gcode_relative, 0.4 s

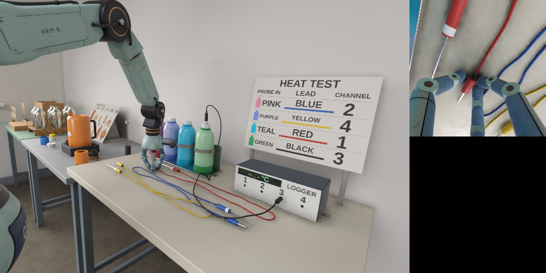R 498 291 16, 3 7 -100, -99 -14 -4, 16, tips 0 -31 149, 8 4 146, -7 4 146. Base. Camera 97 -516 345, 63 75 -20, 77 -64 6

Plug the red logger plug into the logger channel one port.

G91 G1 X0.0 Y0.0 Z0.0 A0.0 B0.0 C0.0 S7.7
M100 (thumb) 0.0 9.9 -1.2
M100 (index) -0.9 -0.3 0.6
